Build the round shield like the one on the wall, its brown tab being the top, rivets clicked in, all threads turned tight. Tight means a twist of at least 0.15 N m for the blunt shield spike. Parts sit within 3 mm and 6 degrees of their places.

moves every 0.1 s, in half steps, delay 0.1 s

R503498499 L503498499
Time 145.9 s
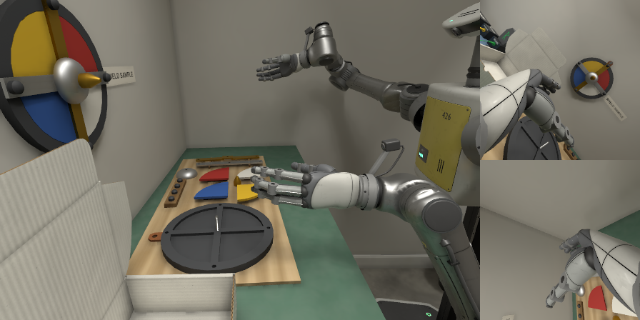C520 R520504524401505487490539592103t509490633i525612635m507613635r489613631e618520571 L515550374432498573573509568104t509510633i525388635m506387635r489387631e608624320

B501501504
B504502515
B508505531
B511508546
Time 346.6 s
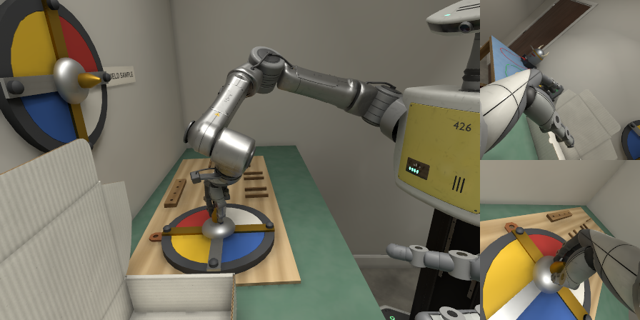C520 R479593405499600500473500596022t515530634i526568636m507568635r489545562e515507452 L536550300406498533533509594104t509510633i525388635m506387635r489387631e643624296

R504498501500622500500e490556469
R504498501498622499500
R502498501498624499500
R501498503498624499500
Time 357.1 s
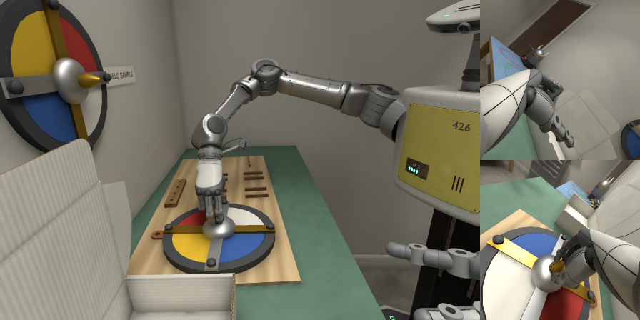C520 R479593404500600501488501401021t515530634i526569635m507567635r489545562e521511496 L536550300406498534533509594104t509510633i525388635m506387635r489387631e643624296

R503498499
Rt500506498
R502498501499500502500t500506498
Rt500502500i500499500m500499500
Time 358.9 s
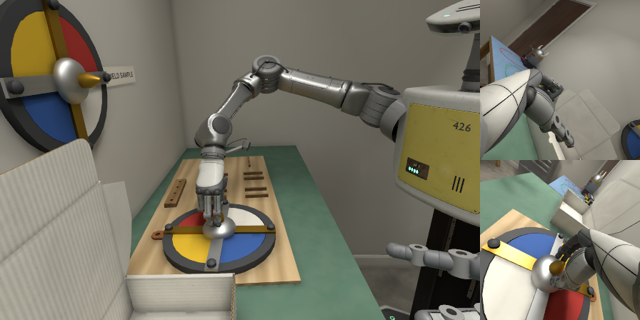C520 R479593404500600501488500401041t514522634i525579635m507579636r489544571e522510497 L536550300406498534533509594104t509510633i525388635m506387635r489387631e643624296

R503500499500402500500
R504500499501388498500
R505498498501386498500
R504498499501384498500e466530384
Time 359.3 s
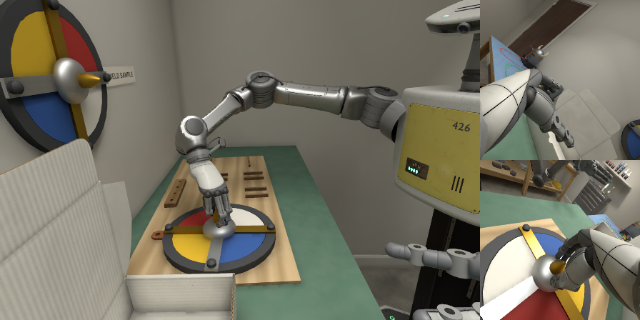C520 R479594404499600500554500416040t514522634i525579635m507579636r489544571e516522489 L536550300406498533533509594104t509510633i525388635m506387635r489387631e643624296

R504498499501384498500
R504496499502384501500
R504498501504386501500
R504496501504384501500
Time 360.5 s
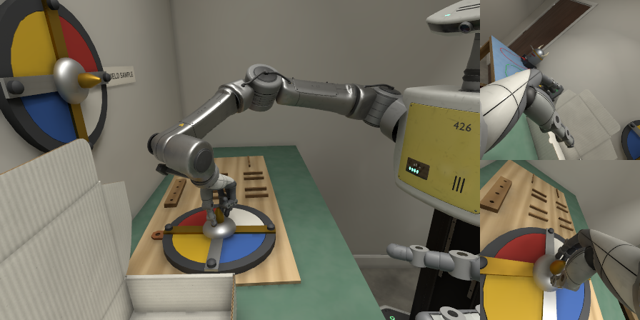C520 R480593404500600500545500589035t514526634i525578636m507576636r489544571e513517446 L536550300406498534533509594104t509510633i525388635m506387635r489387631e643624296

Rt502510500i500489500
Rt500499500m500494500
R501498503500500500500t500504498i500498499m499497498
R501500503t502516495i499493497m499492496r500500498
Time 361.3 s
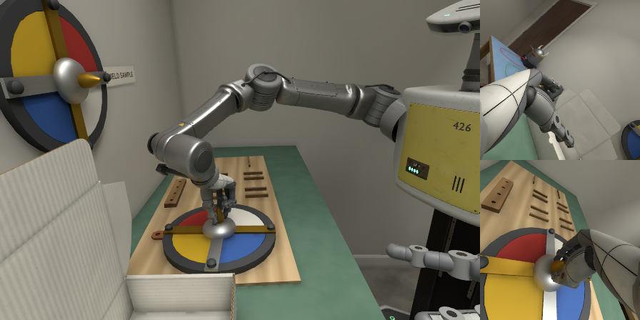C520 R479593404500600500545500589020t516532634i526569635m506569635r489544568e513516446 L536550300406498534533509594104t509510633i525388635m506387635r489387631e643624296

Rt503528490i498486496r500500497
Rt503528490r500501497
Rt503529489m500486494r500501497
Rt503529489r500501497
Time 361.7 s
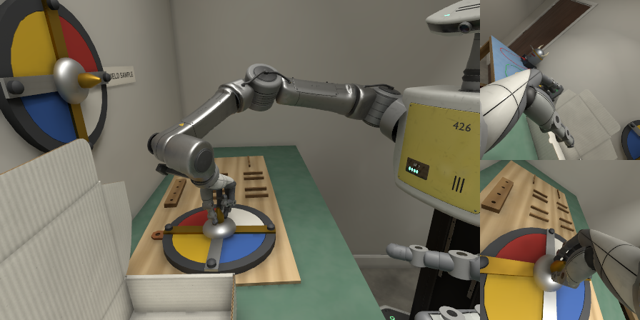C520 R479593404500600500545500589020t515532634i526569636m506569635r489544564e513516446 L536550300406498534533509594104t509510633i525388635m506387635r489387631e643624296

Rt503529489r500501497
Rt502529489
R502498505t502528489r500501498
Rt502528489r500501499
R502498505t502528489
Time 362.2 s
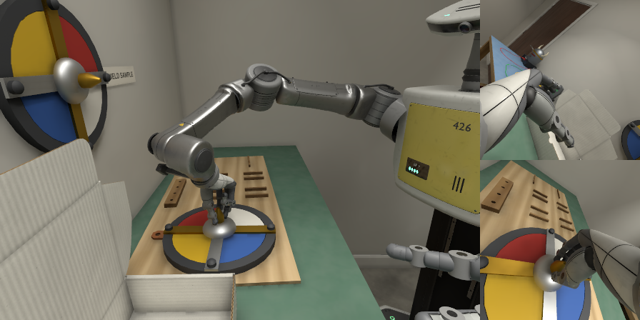C520 R479593404500600500545500589020t516532634i526569636m506569635r489546560e513516446 L536550300406498534533509594104t509510633i525388635m506387635r489387631e643624296

Rt502529490
Rt502529490
Rt502529489
R503498503500514500500t502529489
R503498503500536500500t502529489
R503498503500566500500t502529489
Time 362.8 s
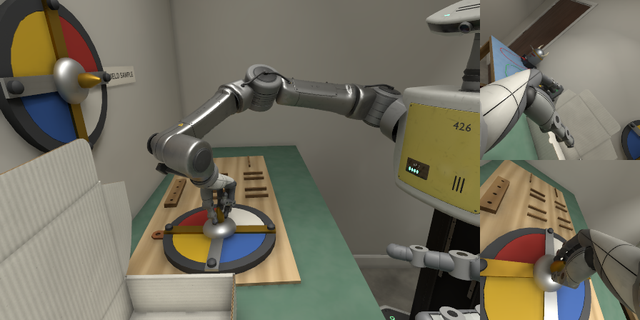C520 R480593404500600500551500586020t515532634i526569636m506569635r489546560e513517447 L536550300406498534533509594104t509510633i525388635m506387635r489387631e643624296

R503498503500594500500t502529489
R501498503499610502500t502529489
R503500503497614501500t502528490e491534556
R503500503497614501500t502528490i497486495
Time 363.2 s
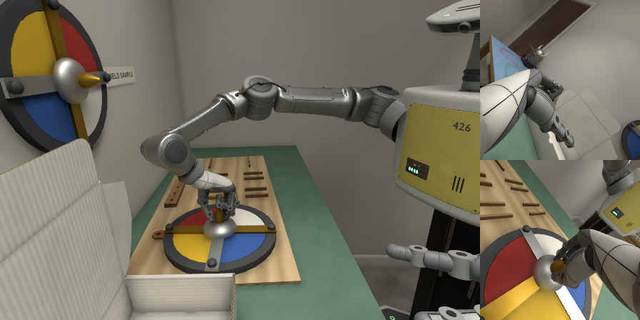C520 R480594404499600501593500536020t516532634i526569636m506569635r489546560e511524451 L536550300406498534533509594104t509510633i525388635m506387635r489387631e643624296

R501500503498616499500t502528490
R502498501498616499500t502529489e507498600
R502500501497616501500t502529489i498486495
R502500501497616501500t502529489
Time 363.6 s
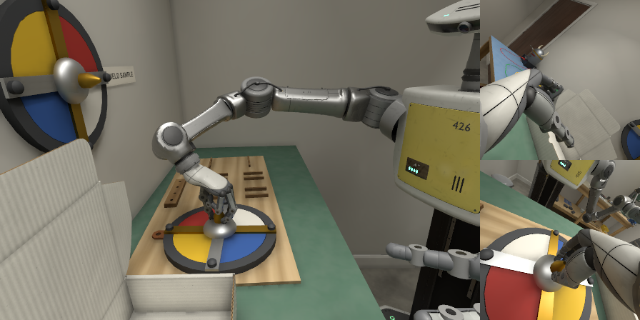C520 R480594404500600501590501456020t515532634i525569635m506569635r489546560e511526469 L536550300406498534533509594104t509510633i525388635m506387635r489387631e643624296

R502498501497616501500t501528489
R502498501497616501500t501528489
R502500501497616501500t501529489
R502498501497602503500t501529490
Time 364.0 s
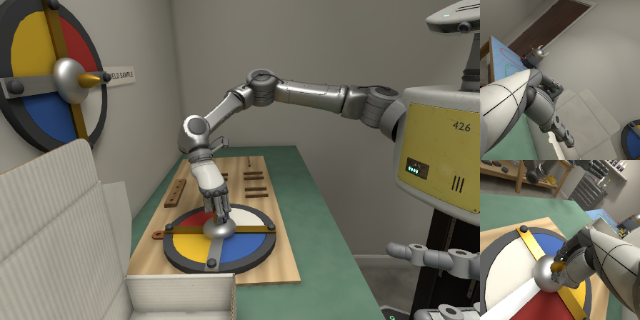C520 R480594404500600502529501404020t515532634i525568635m506569635r489546560e517520490 L536550300406498534533509594104t509510633i525388635m506387635r489387631e643624296

R500498500497580503500t501529490
R501498498497550501500t501529490
R500498500497522501500t500525492i498489497m500489496
R502498501t500521493i499491497m500491496
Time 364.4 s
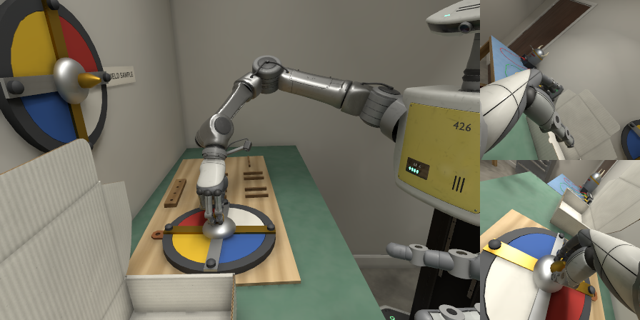C520 R479594404500600500480500402020t515531634i525568635m506569635r489546560e522510497 L536550300406498534533509594104t509510633i525388635m506387635r489387631e643624296

Rt500524492i498490497m500489496
Rt500526491i498488496m500488495
Rt501529489i498486495m499486494
R503498499t501529489
R503500497t499520494i498491497m500490496
Rt499520493
Rt500524492i498490497m500489496
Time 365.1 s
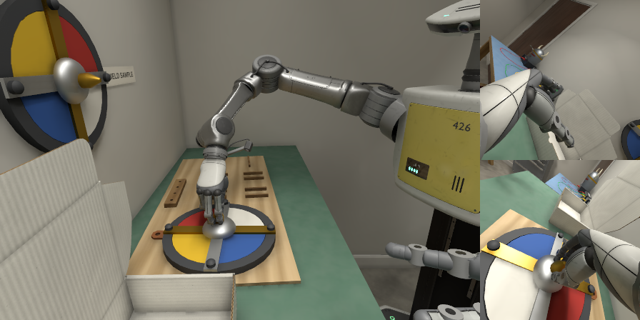C520 R479594404500600500480500402021t515531634i526568635m507569635r489546560e522510497 L536550300406498534533509594104t509510633i525388635m506387635r489387631e643624296

Rt500527490i498488496m499488495
Rt501530490i498487496m499487495
Rt501530490 Li500499500
Rt501529490 Lt502485504i501493497m500495500r500499500
Rt501530489 Lt507453504i502476488m500485497r499490497
Rt501529489 Lt514419492i503465478m499469492r497482493
Rt501529489 Lt518407470i503465473m498460482r494467482
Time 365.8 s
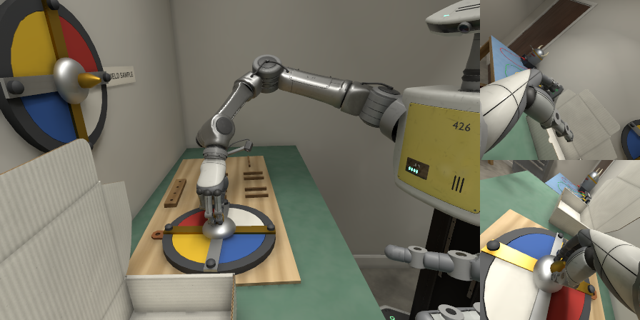C520 R479594404500600500480500402020t515531634i525568635m507569635r489546560e522510497 L536550300406498534533509594096t511493637i526381632m507381635r488384631e643624296

Rt501529489 Lt515430464m498465479r494473483
Rt501529489 Lt509463472m499484488
Rt501529490 Li500496495m500495495
Rt501529490 Lt500500498i496510509m500511508r500501501
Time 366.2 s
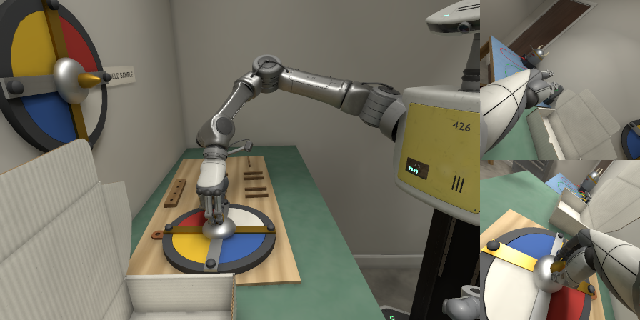C520 R479594404500600500480500402020t515531634i525568635m507569635r489546560e522510497 L536550300406498534533509594039t529399605i528349610m505338614r482351612e643624296

Rt501529489 Lt498514502i490541525m499550521r501524514
Rt501529489 Lt495532497i490576526m500598501r504579511
Rt501529489 Lt493551485i495580512m502597459r507600472
Rt501529490 Li501555500m503558450r506573445
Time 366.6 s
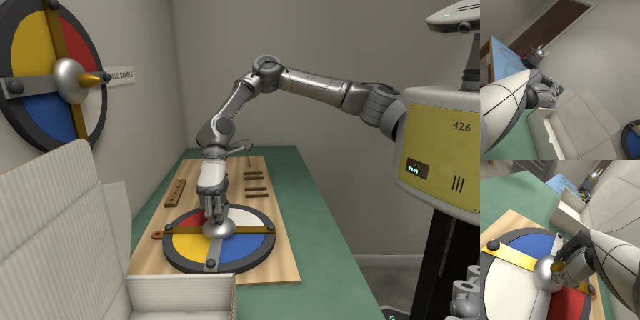C520 R479594404500600500480500402020t515531634i525568635m507569635r489546560e522510497 L536550300406498534533509594003t527412606i518390635m504395635r483384628e643624296

Rt501529490 Lt498520485i503530496r504527455
Rt501529489 Lt499507494
Rt501529489 Lt500503498i500505499m500501494r500500494
Rt500521493i499491497m499491496 L504498499499502497500t500502498
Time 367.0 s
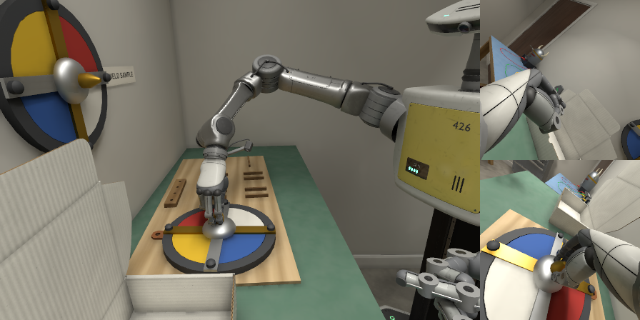C520 R479594404500600500480500402020t515531634i525568635m507569635r489546560e522510497 L536550300406498534533509594000t523450589i519445635m507453585r490457576e643624296

Rt500506499i500497499m500497499 L516490497495510485500
R503498499500494500500t500499500i500501500m500501500 L529482497489518471500r500500499
R503498499500476500500 L543474504484528461500
R503500499502450501500i499501500m500501500 L554470517480536455500
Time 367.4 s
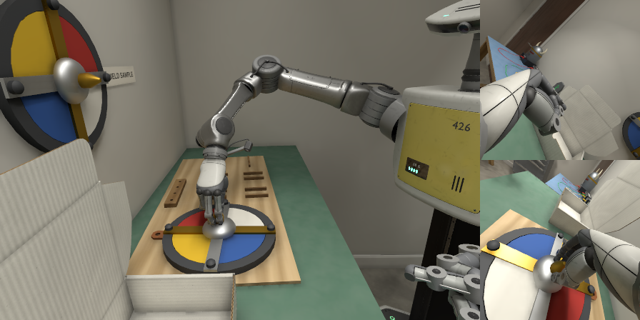C520 R479593404500600500481500402023t515529635i526568635m507569635r489546560e522510497 L539549300408509539540509591000t522452587i519450634m506453580r489457572e646616285

R500500500500420500500t500501500i500501500m500501500 L561466532476544453500e531360392
R500500500501398498500t500498500i500504500m500503500 L563466543475548455500e519366416
R500500500501388498500t499495499i500507500m500507500r500499504 L562472552477550456500e505374432
R501498498500386500500t499493499i500509500m500508500r500497507e463534394 L554478559478550454500
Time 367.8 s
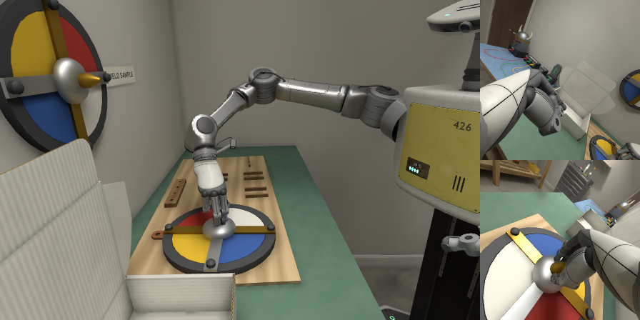C520 R479594404499600500531501405026t515528635i526571635m507571635r489546560e517521492 L551544306430542558566505575000t522453587i519450634m506453580r489457572e652589263

R503498499500386500500t499495500i500506500r500497507 L529484569481548451500
R502496501501386498500t500498500r500499506 L499490576486542450500
R501498503503392499500r500500504 L465500575490526456500
R501498503503396499500r500500503 L443510573492510461500e378386491
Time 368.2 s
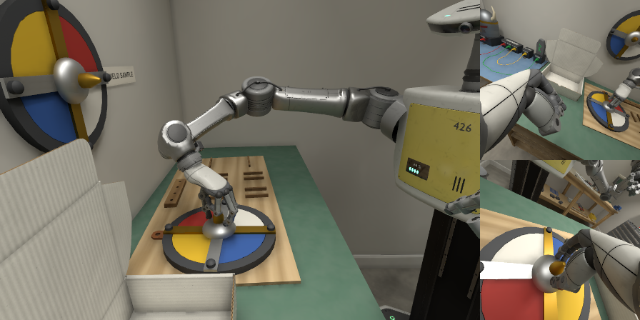C520 R479594403499600499590500457041t514522634i526579635m507579635r489543568e511527472 L559543320470568567585487551000t522453587i519450634m506453580r489457572e645560252

R503496503502394501500 L431518575492500470500e348428510
R503496503504390501500 L425524580492494476500e331462528
R503496503504388501500 L425530582491490482500e334482544
R502496501504386501500 L427536582488486485500e340490556
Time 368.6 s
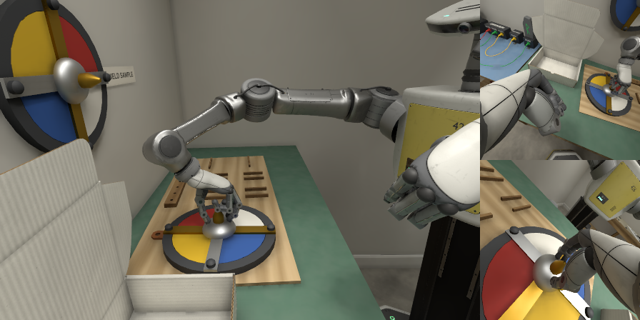C520 R479594404500600499595500531040t514522634i526579635m507579635r489543571e511526454 L546547334489576564581470550000t522453587i519450634m506453580r489457572e617542253

R502494501502384501500e517440453 L429540583486484491500
R501496503502386501500 L430544586485484495500
R502496505502404501500e516446484 L434550585483484500500e382488575
R501496504502428501500i500499500m500499500 L437554584479482505500e396470578
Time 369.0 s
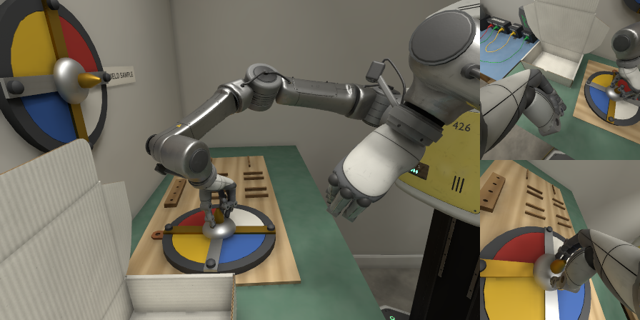C520 R479594403500600500543500590040t514522634i526579635m507579635r489543571e513515445 L532555350490582556573468560000t522453587i519450634m506453580r489457572e588540265

R501496504502458501500t501504500i500496500m500495500 L440558581477482511500e406468581
R501498503500482500500t501507500i500492500m500492500 L441562579478484515500e416468583
R502498501t502510501i500490500m500490500 L442566575476486519500e419476592
Rt502510501i500489500 L443570571474488525500e423480598
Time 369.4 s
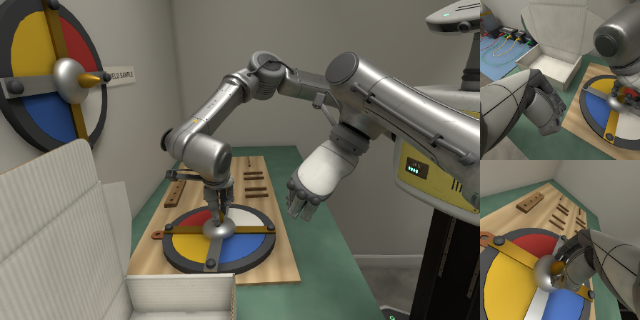C520 R479594404500600500509500600033t514525634i526575635m507574636r489543571e515509445 L518567365479589542566481572000t522453587i519450634m506453580r489457572e568534282

R502496501499502502500t500501500i500495500m500494500 L444570569474494533500e431484599
Rt500503498i499498499m499497498 L445574566473498541500e439474608
Rt501515495i499494497m499493496r500500498 L454568554474502544500e449470603
Rt503526491i498490496m499489495r500500497 L462560542477504541500e459470600
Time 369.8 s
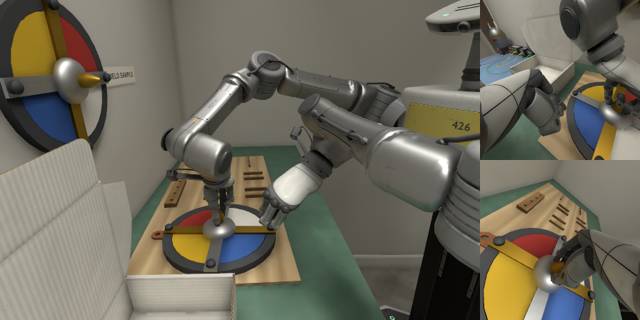C520 R479594404500600500509500600023t515528635i526568636m507569636r489543571e515508446 L506582377459588524563509577000t522453587i519450634m506453580r489457572e554529302

R503498499t503530490i498488496m499487495r500500497 L477556528484504526500e470482579
Rt503529490r500500497 L488556517493502513500e481496555
Rt503528490r500500497 L495550509e487498542
Rt502528490i498488496r500500497 L499546504e491496533
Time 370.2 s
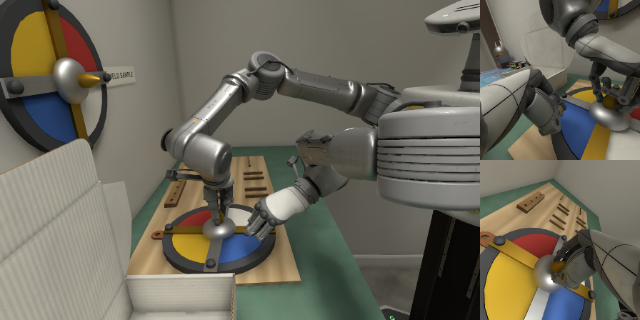C520 R479594404500600500509500600020t515531634i525567635m506568635r489543568e515508445 L499594383443581515561529574000t522453587i519450634m506453580r489457572e548525318

Rt502527490r500501497 L501528503e495496521
Rt502527490r500501497
Rt502527490r500501497
Rt502527490
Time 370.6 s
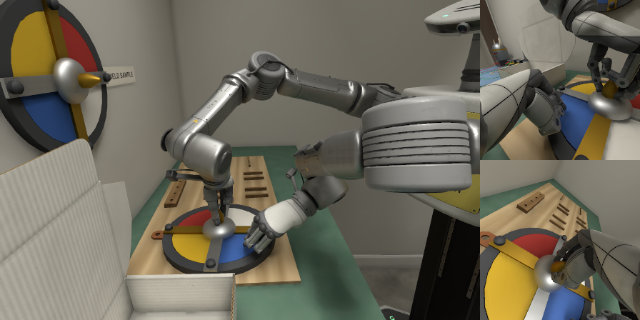C520 R479594404500600500509500600020t515531634i525568635m506568635r489544564e515509445 L498601383442580515561530574000t522453587i519450634m506453580r489457572e547524323

Rt502527491r500501498
Rt502527491
Rt501527490r500502499
Rt501527490 L504496499
Rt501527490
Rt501527490
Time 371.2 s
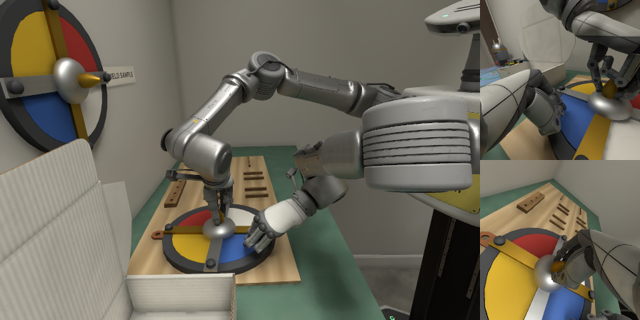C520 R479594404500600500509500600020t515531634i525568635m506568635r489547560e515509445 L498600383443580515561529574000t522453587i519450634m506453580r489457572e547524323

Rt501527490
Rt501527491
R504498501500504500500t501527491
R504498501500514500500t501527491
R504498499500524500500t501527490
R504498499500530500500t500527490
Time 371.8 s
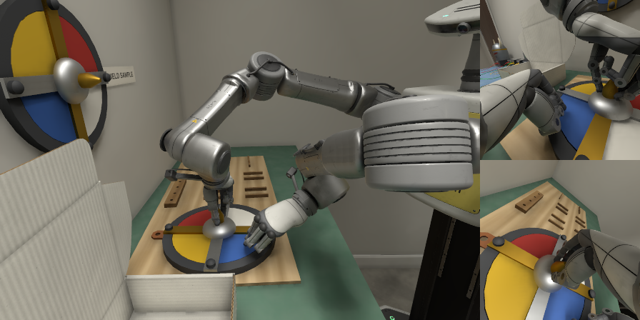C520 R479594404500600500513500599020t515531634i525567635m506568635r489547560e515509445 L498600383443580515561529574000t522453587i519450634m506453580r489457572e547523323

R503498499500534500500t500527490 L502502501
R503498499500544500500t500527490m500487494 L503508499
R504498499500554500500t500527490 L503512499
R504498501499558502500t500526490 L503514499
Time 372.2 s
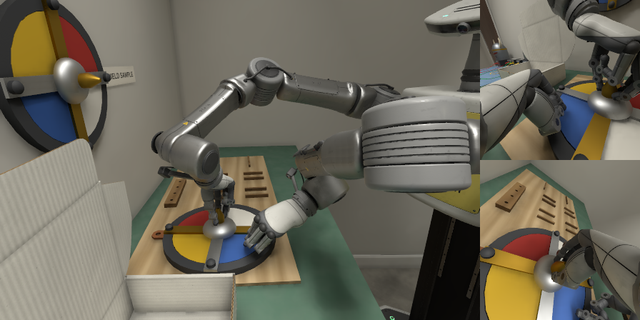C520 R479594404500600500538500593020t515532634i525567635m506569635r489547560e514513444 L498601383443580515561530574000t522453587i519450634m506453580r489457572e546524323

R502498501499560502500t500526490 L503512499
R502498501500560500500t499526490 L504508501
R503498499500560500500t499526491 L504506501
R503498499500558500500t499524492m500487495 Li500498501
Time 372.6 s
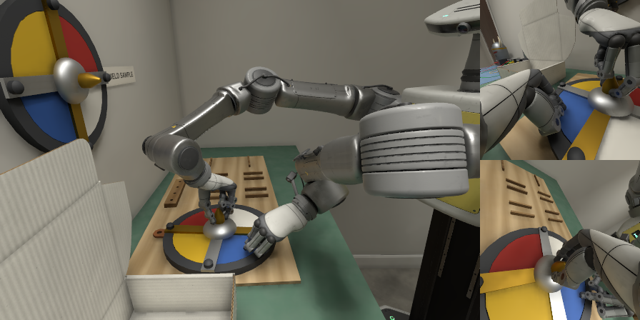C520 R479594404500600501572500569020t516532634i525567635m506569635r489547560e512519446 L498603383442580515560530574000t522453587i519449634m506453580r489457572e546526323

R503498499497562501500t498518495i499492498m500490497
R503498499497572501500t498518495
R503498499500580500500t498518494m500490496e497518545
R502498501500584500500t498518494
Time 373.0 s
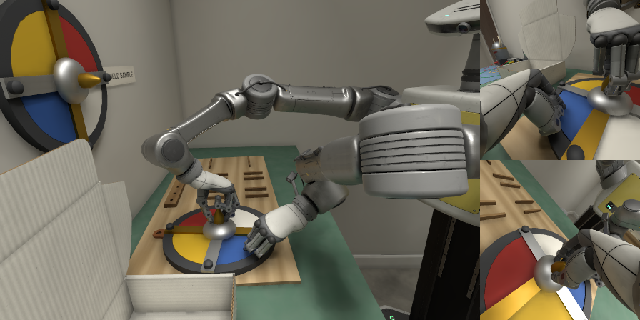C520 R479594404500600500596500530020t515531634i526567635m507569636r489547560e511524452 L498603383442580515560530574000t522452587i519448635m506453580r489457572e546526323

R502498501499586502500t498521493i498491497m499489495 Li499501500
R502498501497586501500t498524492i498490497m499487495
R502498501497586501500t499527490i498488495m499486494
R503498499500586500500t499526490e513490579
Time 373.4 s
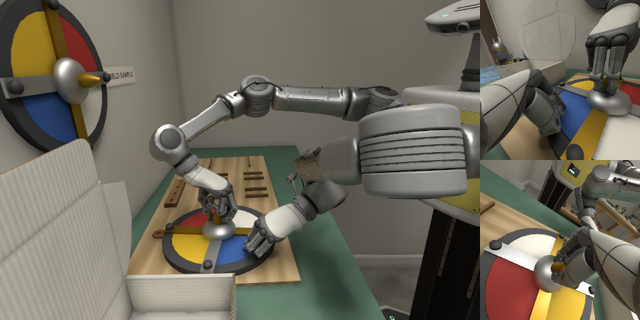C520 R479594404500600501595500470020t515532634i526567635m507569635r489547560e511524466 L498603383442580515560530574000t522452587i518447635m506453580r489457572e546526324

R503498499500586500500t499526491i498488496
R503496499497584501500t499526490i498489496 Li500501500
R502496501497578503500t499526490
R502496501499562502500t499526490
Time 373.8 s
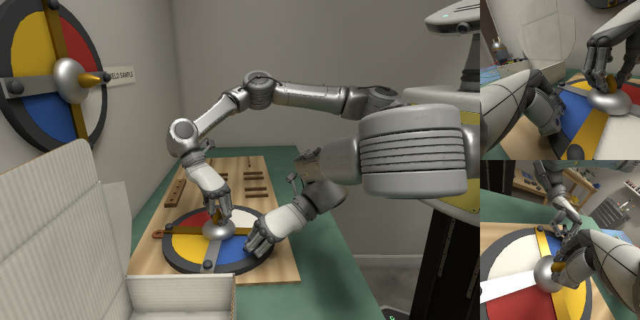C520 R479594404501600501560500420020t515532634i526567635m507569635r489547560e514521483 L498603383442580515560530574000t522452587i518448635m506453580r489457572e546526323

R503496499499540502500t498526491
R501496498499520502500t498525491 Li500502499
Rt498525491m498484494
Rt498525491i498491497m498484493 Li500503499
